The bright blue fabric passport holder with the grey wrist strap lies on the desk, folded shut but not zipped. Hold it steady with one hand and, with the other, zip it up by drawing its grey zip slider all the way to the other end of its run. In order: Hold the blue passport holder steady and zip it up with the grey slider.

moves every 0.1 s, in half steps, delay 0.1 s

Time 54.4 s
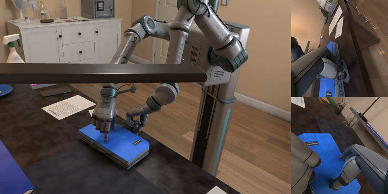C526 R472629436499600500485500401046t517500622i516585622m507537586r492532579l482532570e502548535 L498637449488592462595500468000t516457623i517445621m507466571r492472564l483469557e544514483

hold
hold
Rt502502500
hold
Ri500502499
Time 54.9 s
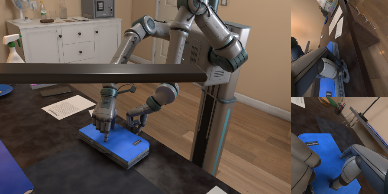C526 R472629436499600500485500401046t517500622i516585623m507537586r492532579l482532570e502548534 L498637449488592462595500468000t516457623i517445621m507466571r492472564l483469557e544514483

hold
Ri500502499
Ri500502500
Ri500501500
Ri500500501
Ri501499500
Ri501499500
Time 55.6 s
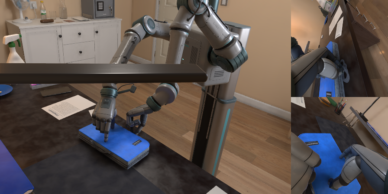C526 R472629436499600500485500401046t517500622i516585622m507537586r492532579l482532570e502548534 L498637449488592462595500468000t516457623i517445621m507466571r492472564l483469557e544514483

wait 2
Ri500498500
hold
Ri500497501
Ri500496501
hold
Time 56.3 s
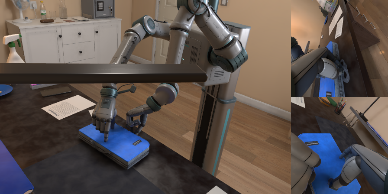C526 R472629436499600500485500401046t517500622i516585622m507537586r492532579l482532570e502548534 L498637449488592462595500468000t516457623i517445621m507466571r492472564l483469557e544514483

Rt502501500
hold
Ri500497500
Ri500498500
Lt502481492i502514495m500501499
Ri500499500e488518507 Lt503470484i504525488m500501501r499499500l501500502
Re479526517 Lt506460474i507535479m500501500
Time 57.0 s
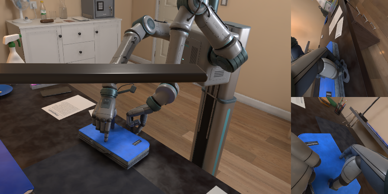C526 R472629436499600500485500401046t517500622i516585622m507537586r492532579l482532570e502548535 L498637449488592462595500468000t516457623i518445621m507466571r492472564l483469557e544514483

R504530502t502502500e477530517 Lt506460473i507535479m500501499r500499499
Re477534517 Lr500500498l501500500
Re477538517 Lm500501498
Re479540515
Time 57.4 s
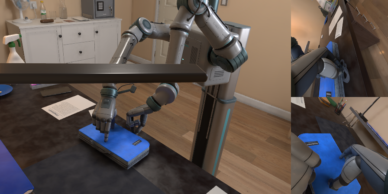C526 R472629436499600500485500401046t517500622i515585622m507537586r492532579l482532570e498552538 L498637449488592462595500468000t515457623i517447620m507466572r492471565l483469557e544514483

R504528500i501499500e481542517
Re481548519
Re483552519
R502526500e485552515
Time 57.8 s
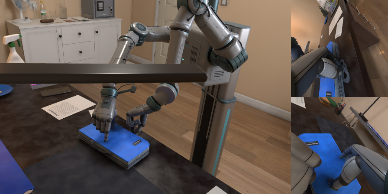C526 R472629437500600500484500401046t516500622i515585622m507537586r492532579l482532570e494559541 L498637449488592463595500468000t514457623i517447620m506466572r492471565l483469557e544514483

Re491554514 Le506498502
R502526498498498500500e493560514
R502524498i502498501e497560512
Rt503502501e500558510
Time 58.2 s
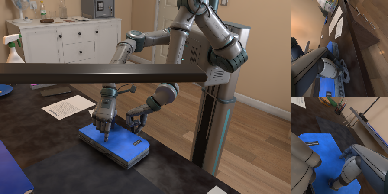C526 R472629436500600500485500401046t516499622i515585622m507537586r492532579l482532570e491568544 L498637449488592462595500468000t514457623i517447620m506466571r492471565l483469557e544514483

Re506564508
Re510566506
R500522500i501500500e514560503
R500522500498500500500i501501499e518560501
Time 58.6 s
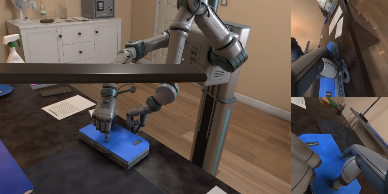C526 R473629436500600501485501401046t516499622i516584623m507537586r492532579l482532570e493579544 L498637449488592463595500468000t514457623i517447620m506466571r492471565l483469557e544514483

R498520500t501513500i500482500e516548501 Lt506465479i506528485m501501500r499500499l500500501
R498514502t500512500i499482500e508528504 Lt502491495i501503499m500499503r499500503l500500502e507496488
R498506502i499484500 Lt501528501i498470503m500499508r499498510l500500508
R496500500t500513500 L498498498502500500500t501540500i498460501m500498513r500499508l499499512e509494482
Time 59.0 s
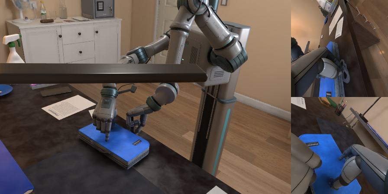C526 R473629436500600501485501401038t515502622i515575623m507537586r492532579l482532570e496587544 L497637449488592462595500468000t515457623i517446620m507466572r492471566l483469557e545513482

R496488500496508498500t499510500 L500496500t499544499i498462498m500498511e513490481
R498474502494522496500t500510500 L502488500t499524498m500499506r500499503e517486487
R500468506492532496500t500510500 L506478502502502500500t501508498i499489497m500499503r500499503e524482491
R501470514490534494500t500510500 L506474504502502498500t502500499i500494498r500499503l501499502e530478491
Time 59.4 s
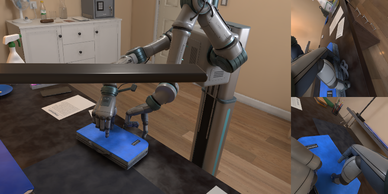C526 R473627437501600498478499403021t515516622i515567623m507537586r492532579l482532570e494587546 L497636449487592463595500468051t515500623i515405621m507464585r492470575l482468568e547511479

R503478522490534494500t500506500 L506470500502502498500i500501500l501499502e535474484
R503488526492534494500t501513496i502486497m500499499r500499497l500500499 L506466494502502498500t499500500i500504501e543474478
R503496528492532494500t500504499i500501500m499500501r500499499l500500501 L505470488506504496500t498500500e550478456
R505498528492534494500t501512497i501492499m500499499r500499498l500500499 L505476478510508496500i500503501
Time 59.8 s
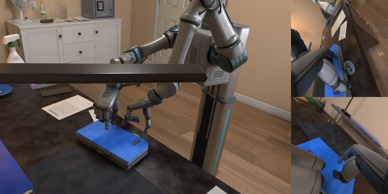C526 R473622440504599490453493412008t515527622i516563622m507536586r492532578l482532570e490588553 L498629449488593465594500466052t516500622i515403620m507464586r492469578l482468570e555506476

R505500526492532494500t499497501i499507501m500500501r499500500l500500501 L503486472510510494500
R503502524494530494500t500509497i501492498m500500499r500500498l500500499e497516522 L501494472510512494500
R503502522494526494500t499494502i499506501m500501501r500500501l500501501e501516516 L499498472508510494500
R505500518496522494500e501512512 L497500474506506496500
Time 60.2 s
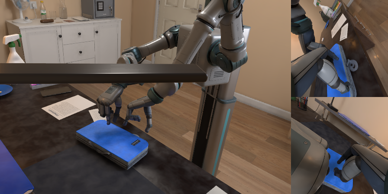C526 R474621446504598483433490426000t515533620i516561622m506536586r491531578l482532570e488591559 L499625444489595472591498459051t515500622i515406621m507464587r492469578l482468570e570506455

R505500516496520496500m500500501 L499498478506506498500e614608365
R507502512496518498500 L501498480506506498500e586600408
R507502514496518496500i500501500r500500499 L499500484508508496500e556582443
R513504517496522494500 L493500480508510494500e536580456
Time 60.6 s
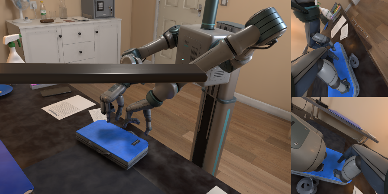C526 R475621449504597478422489438008t515528622i515566623m506536587r492531579l482533570e488593562 L499624439490597477589498454051t515500622i515406621m507464587r492469578l482468570e592525429

R519504515494530494500 L485498477510510494500
R526506509492534494500 L477500475512510493500
R528506505492534494500e517524485 L467500481510510496500
R528504503492534494500e521524477 L459500490508510496500
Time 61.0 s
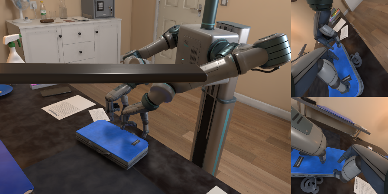C526 R479622452503596472411490456009t515528622i515567623m506536587r492531578l482533570e490597562 L496624435493599485585498448051t515500622i515406621m507464587r492469578l482468570e596540422

R528504501492534494500e525524473 L458500496508510496500
R528506499492534494500e529524471 L458500498508508496500
R528506497492534494500e531524471 L460500496508508496500
R530506497492534494500e533524470 L462500498508508496500
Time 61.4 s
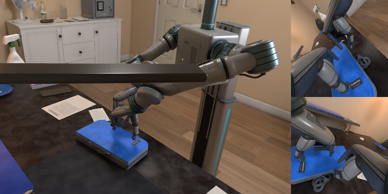C526 R485623452499594466402492481009t515528622i515567623m506536587r492531578l482533570e495602557 L487624433496600491581498442051t515500622i515406621m507464587r492469578l482468570e586544421

R528506499492532494500e537526468 L464502498508508496500
R528506499492534494500e543528468 L468500497506508498500
R528506499492534494500e547526468 L472500497506506498500
R530506497492534494500e553524468 L476500497506504498500
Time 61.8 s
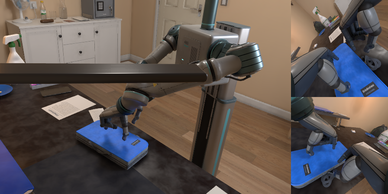C526 R491624452493592461400496507009t515528622i515567623m506536587r492531578l482533570e503608551 L479624433499600497577499436051t515500622i515406621m507464587r492469578l482468570e577547422

R528504499492532494500 L480500499504504498500
R516504499496520498500 L488500501
hold
R500500500500500500500
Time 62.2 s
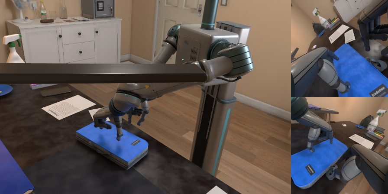C526 R496625452487590458404500528009t515528622i515567623m506536587r492531578l482533570e513612545 L475624433500600500575500434051t515500622i515406621m507464587r492469578l482468570e571548423

hold
hold
hold
hold
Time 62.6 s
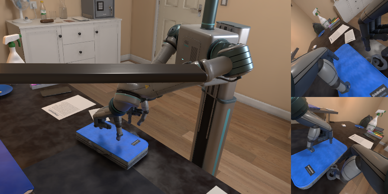C526 R497625452487590458404500528009t515528622i515567623m506536587r492531578l482533570e513612545 L475624433500600500575500434051t515500622i515406621m507464587r492469578l482468570e571548423

hold
L502500500
hold
hold
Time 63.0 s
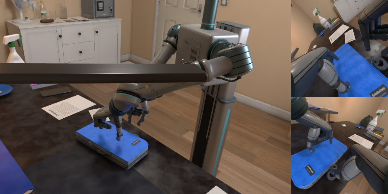C526 R496625452487590458404500528009t515528622i515567623m506536587r492531578l482533570e513612545 L475624433500600500575500434051t515500622i515406621m507464587r492469578l482468570e571548423

hold
hold
hold
hold
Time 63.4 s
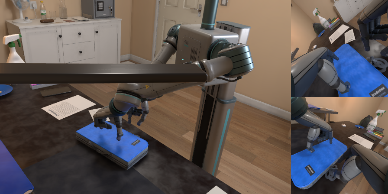C526 R496625452487590458404500528009t515528622i515567623m506536587r492531578l482533570e513612545 L475624433500600500575500434051t515500622i515406621m507464587r492469578l482468570e572548423

R494514500500496500500 L494510496500496500500
R488526501500492500500 L490518494500492500500
R484532501500492500500 L492524496500494500500
R488530499500494500500 L496524498
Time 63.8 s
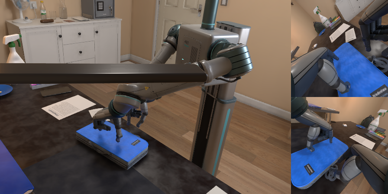C526 R495628452488590458403500526009t515528622i515567623m506536587r492531578l482533570e511612547 L474626432500600500577500437051t515500622i515406621m507464587r492469578l482468570e570549424

R494528496 L500518498
R498526496 L502516500
R498522496 L502520498
R498516494 L502524498
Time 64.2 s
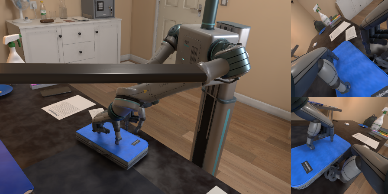C526 R494634451489590457403499523009t515528622i515567623m506536587r492531578l482533570e508611549 L473629432500600499578500437051t515501622i515406621m507464587r492469578l482468570e569550424

R500512492 L502526498t500499500
R500512492 L504530498
hold
R498504496 Lt500493501i500504501r500500499
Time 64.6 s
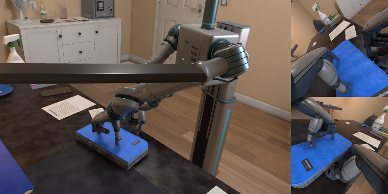C526 R494636450489590457403499523009t515528622i515567623m506536587r492531578l482533570e508611549 L473629432501600498578498438052t515501622i515406621m507464587r492469578l482468570e568550424

Lt501485501i501512502m500502496r500501496l501501497
Lt501477500i501519502l501501496
Lt501482500i501513501m500502496r500501496l502501496
Lt500487501i500506501m500502496r500501496l502501496
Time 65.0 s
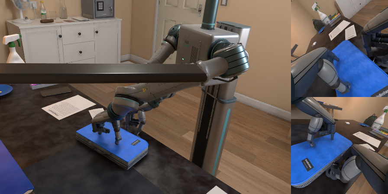C526 R494637450489590457403499523009t515528622i515567623m506536587r492531578l482533570e508611549 L473629432501600498578498438047t515500622i515412622m507465584r492469575l482468568e568549424

R494504496 Lt500493501i500499500m500502496r500501496l501500496
R494506496 Lt500497501i500496500m500501496r500501496l501501496
Lt500499501i500494499m500501497r500501496l500500498
R496504496 Li500494499m500499498r499500497
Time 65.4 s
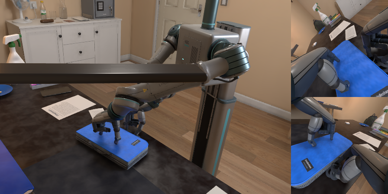C526 R494637450489590457403499523009t515528622i515567623m506536587r492531578l482533570e508610549 L473629432501600498578498438041t515497622i515415623m507467579r492471571l483469562e568550424

Lt500501500i500495499m500499501r499499500l500499502
Lm500499503r500499502l500499504
Rt500506500i500495499 Li500497499m500499504r500499503l500499505
Lt500501501m500499504r500500503l500499504
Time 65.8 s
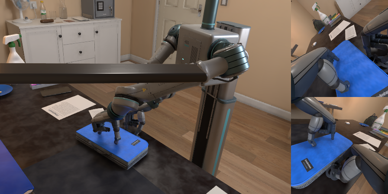C526 R494637450489590457403499523009t515528622i515567623m506536587r492531578l482533570e508610549 L473629432501600498578498438045t515497622i515409622m507467579r492470571l483469563e568549424

Rt500505500i500497500 L504530498m500499503l500499504
Rt500505500i500501500 Lm500499503r500500501
Rt500504500 Lr500499501
Rt500504500i500497500 Ll500500502
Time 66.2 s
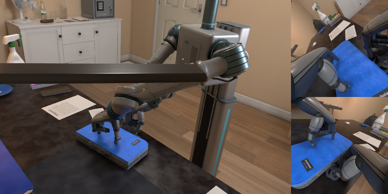C526 R494637450489590457403499523000t515534622i516563622m506536587r492531578l482533570e508610549 L473629432501600498578498438047t515499622i515408622m507465583r492470575l482468567e568549424

Rt500504500i501496499 Li500499500
Rt500504500i501495499 Lm500499501
Rt500505500
Rt500505500i499504501
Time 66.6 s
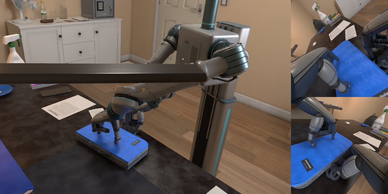C526 R494637450489590457403499523000t515538622i516559622m506536587r492531578l482533570e508610549 L473629432501600498578498438048t515499622i515407622m507465584r492469576l482468568e568549424

Rt500506499
Rt500507499i500499500
hold
Rt500507499i501496499 Lr499500500
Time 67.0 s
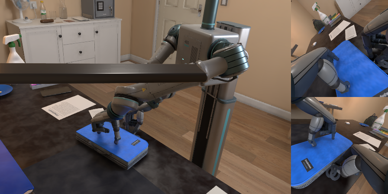C526 R494637450489590457403499523000t516541623i516562622m506537587r492531578l482533570e508610549 L473629432501600498578498438048t515499622i515407622m507464585r492469576l482468569e568549424

Rt499507498i501496499
Rt499507498
Ri499500500
Rt499506497i499502500
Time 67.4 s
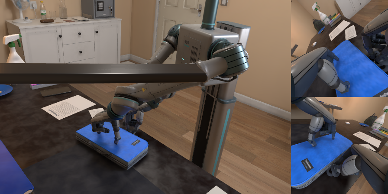C526 R494637450489590457403499523000t516541624i517557621m506538588r492531578l482533570e508610549 L473629432501600498578498438048t515499622i515407622m507464585r491469576l482468569e568549424

Rt500511495i500497499m500498497r500499497l501499499
Rt500515493i501492498m500498496r500499496l501499496
Rt500515494i501491498m500498496r500499496l502499496
Rm500498496r500499496l502499496
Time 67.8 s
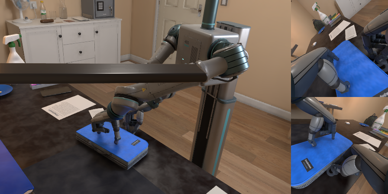C526 R494637450489590457403499523000t516544622i516557621m506538586r492531576l482532568e508610549 L473629432501600498578498438048t515499622i515407622m507464585r491469576l482468569e568549424

Rt500515494i501491497m500498496r500499496l501500496
Rt500516494i501491497m501498496r500499496l501499496
Rm501498496r500499496l501499496
Ri502490497m500498496r500499496l501500496
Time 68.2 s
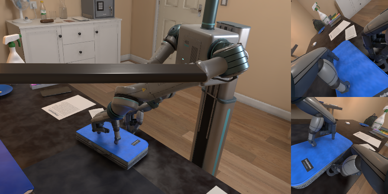C526 R494637450489590457403499523000t516544622i517556621m506537584r492529572l483531563e508610549 L473629432501600498578498438048t515499622i515407622m507464585r491469576l482468569e568549424

R492504500m500498496r500499496
R482504507m500498496r500499496l500500498
R471504515
R461504524m501499496r500500497l500500499e481506531
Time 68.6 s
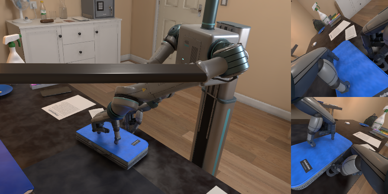C526 R492637451489590457403499523000t516544623i517556621m506537582r492528568l484531558e507610550 L473629432501600498578498438048t515499622i515407622m507464585r491469576l482468569e568549424

R453504530500498498500e478504537
R451504530e476500539
R449504532m500499496r500501498
R451504532
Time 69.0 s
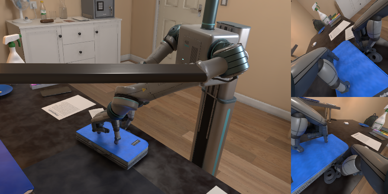C526 R484637457490590457402500522000t516544623i517556621m506537580r492528566l483531557e502611557 L473629432501600498578498438048t515499622i515407622m507464585r491469576l482468569e568550424

R449504530504502504500
R449504528512506509500
R453504526515504511500
R459504522515498511500
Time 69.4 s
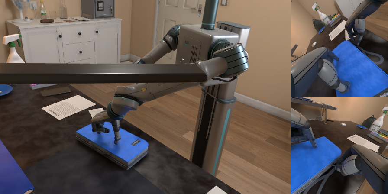C526 R473637465487591460403496523000t515545623i517557621m506538579r492529565l483531557e498609563 L473629432501600498578498438049t515499622i515407621m507464585r491469576l482468569e568550424

R467504516510488510500e485490523
R474504509506474506500
R478504503504466504500
R478504501504464504500
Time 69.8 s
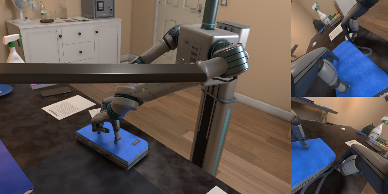C526 R466637469484592465402487513000t515545623i517557621m506538579r492529565l483531557e494606569 L473629432501600498578498438048t515499622i515407621m507464585r491469576l482468569e568549424

R480504501502462504500
R480504499502462504500
R478504497502462504500e484478539
R480504497502462502500e488482535
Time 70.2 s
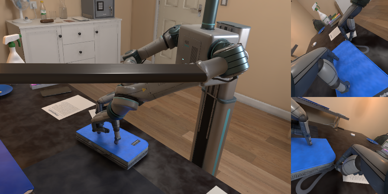C526 R463637470490593464402484486000t515545623i517557621m506538579r492529565l483531557e488599578 L473629432501600498578498438049t515499622i515407621m507464585r491469576l482468569e568550424

R480504495500462502500
R480504493500464504500
R478504493500462504500
R480504491500462504500
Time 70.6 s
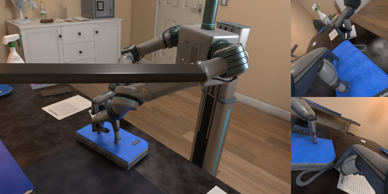C526 R459637469498593463411482459000t515545623i517557621m506538579r492529565l483531557e485595585 L473629432501600498578498438049t515499622i515407621m507464585r491469576l482468569e568550424

R480506491500462504500m501499497r499500498
R479506489500464504500
R481506487500464502500
R481506487500462502500e492474492
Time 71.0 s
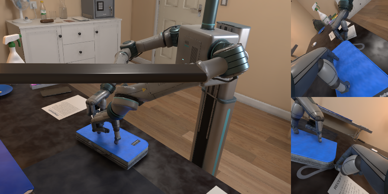C526 R456637468505593464426479436000t515545623i517557621m507538578r492529565l483531557e483589587 L473629432501600498578498438049t515499622i515407621m507464585r491469576l482468569e568550424

R483506487498462504500e493480488
R483506485498462504500e495484482
R481506483498464504500e499496474
R481504481498464502500e505514468
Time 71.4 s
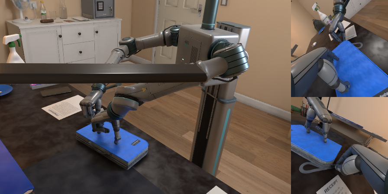C526 R453637466513593466448477418000t516545623i517557621m507538578r492529565l483531557e481584585 L473629432501600498578498438049t514499622i515407621m507464585r491469576l482468569e568550424

R481504477496470504500
R478506467490482508500
R474508459488492511500t500509497i500496499m500498498l501500501
R468508453486498507500m500498499r500501500l501500503
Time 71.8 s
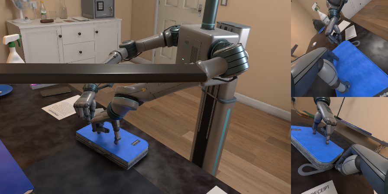C526 R449636462516592465467471410000t516547622i518555621m507538578r492529565l483531557e483588578 L473629432501600498578498438049t514499622i515407621m507464585r491469576l482468569e568550424

R464506448484502505500t500511496i500494498m500498500r500501501l501500504
R466506447484504505500t500511495i501493498m500498500r500501501
R470504451486504505500t500512495i501492498m500498499r500500499
R472504457490502502500t501514494i502491497m500498498r500500497l501500500
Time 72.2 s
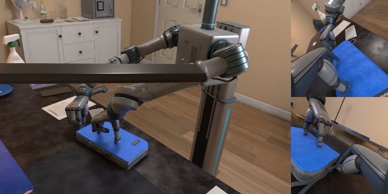C526 R442636452511589455468460414000t516546623i517554621m506537579r492529567l483531559e487592566 L473629432501600498578498438049t515499622i515407621m507464585r491469576l482468569e568549424

R474504463494502500500t501515493i502490496m501498497l500500499
R479504469r500500496
R481502473t501512493r499500498l501500501
R485504479i501490497r499500498l501500500
